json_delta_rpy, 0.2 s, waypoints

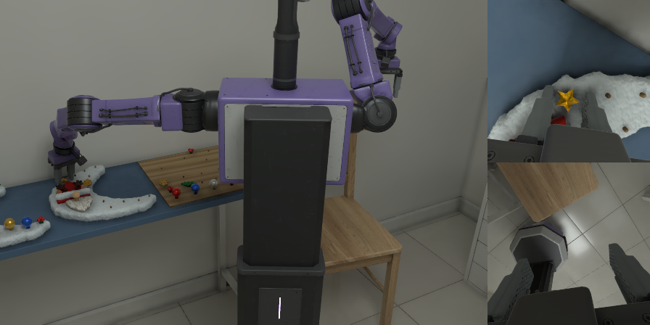R 451 -349 344, 0 0 -100, 0 -100 0, 94. L 361 740 46, 19 19 -96, 72 -69 0, 36. Base. Camera -1256 79 927, 89 2 -45, 2 -100 1

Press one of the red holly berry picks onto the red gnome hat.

{"right": {"position": {"x": -0.1, "y": 0.1, "z": -0.2}}, "left": {"position": {"x": 0.1, "y": 0.2, "z": 6.7}, "grip": 0.44}}
